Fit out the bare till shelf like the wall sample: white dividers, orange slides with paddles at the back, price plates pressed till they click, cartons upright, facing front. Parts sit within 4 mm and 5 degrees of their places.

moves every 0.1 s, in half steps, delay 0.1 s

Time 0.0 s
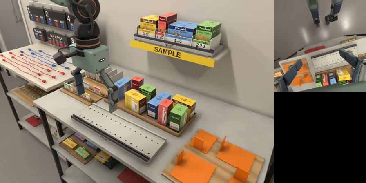C531 R465592382501600500422500563138e398479346

hold
B501501500
B504505500
B507510501
B510515501
B514520501
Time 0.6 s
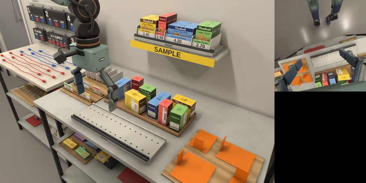C531 R464592386501600500422500563138e396479351

B517524501
B520528502
B522531502
B523533502
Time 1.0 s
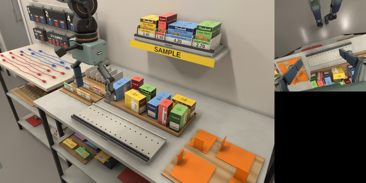C531 R461592399501600500422500563138e392479365

B525535502
B526536502
B526537502
B525536502
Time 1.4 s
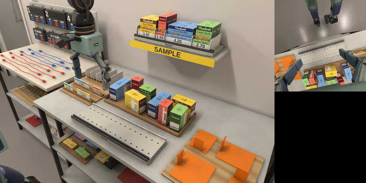C531 R454593421501600500422501562138e387479384

B525536502
B524534502
B522531502
B520528502
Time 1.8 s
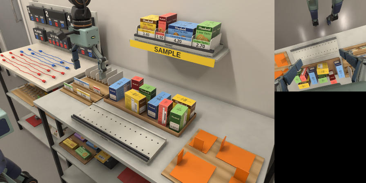C531 R449592439501600500421501562138e382479402

B517525501
B515521501
B512517501
B508512501
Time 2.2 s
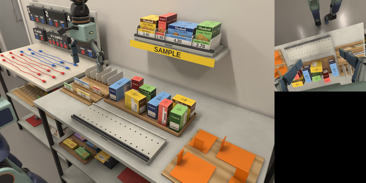C531 R445592450501600500421501561138e378479413

B505507500
hold
hold
hold
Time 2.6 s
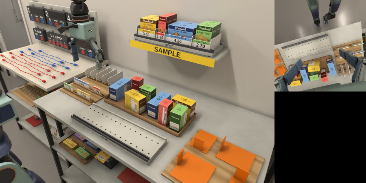C531 R444592452501600500421501561138e377479415

hold
hold
R495508520500500500460
R488514545502500499460
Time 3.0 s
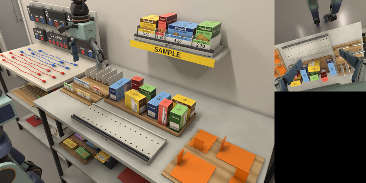C531 R444593453501600500421500561138e378479416

R482524576501500498460
R477532596503500497460
R474536609503500497460
R473536611505500496460
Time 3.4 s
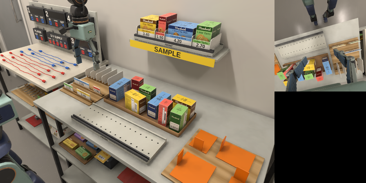C531 R440598470502600502421501561092e382482424

R471536612505500496460
R473536611505500496460
R473536611505500496466
R473536611506500498500
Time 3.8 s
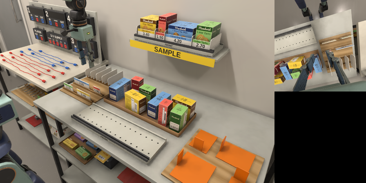C531 R434606495504600504421501561034e386488437

R473536611506500498500
R475536611505500496500
R473536611505500496500
R473536609505500496500
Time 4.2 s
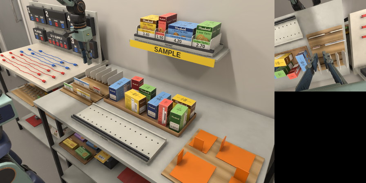C531 R427614520506600507421501561022e388498453

R474536609507500496500
R474536609
R476534606505500496500
R478534600505500496500
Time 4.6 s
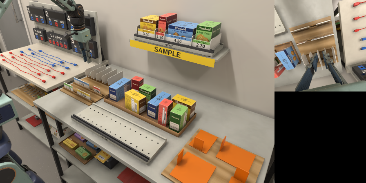C531 R421622544508599510421500562022e386511468

R485536581505500496500
R491538563
R497540542504498499500
R501540525504498499500
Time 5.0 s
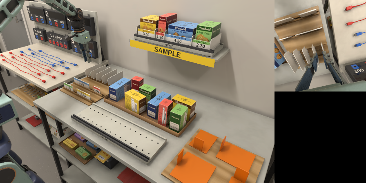C531 R417630560510599512421500562022e385525478

R501530512504500499500
R502518506
R502508501
R502506499
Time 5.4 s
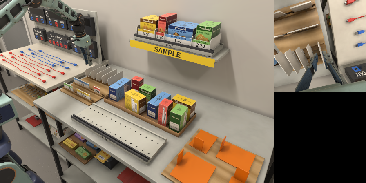C531 R417636563510599513421500561022e385528479

hold
hold
hold
R504516507501500498500
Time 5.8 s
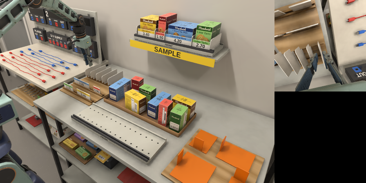C531 R417637563510599514421500561021e385528479

R508536512
R508550512
R507550509
R505540505
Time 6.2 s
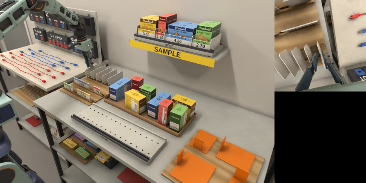C531 R419645565511598514421500561022e386536482

R503524503500498500478
R501512502
hold
R500500500
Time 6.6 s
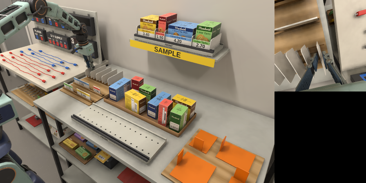C531 R419650566511598514420500560010e387539483

hold
hold
R500496500
R500476500
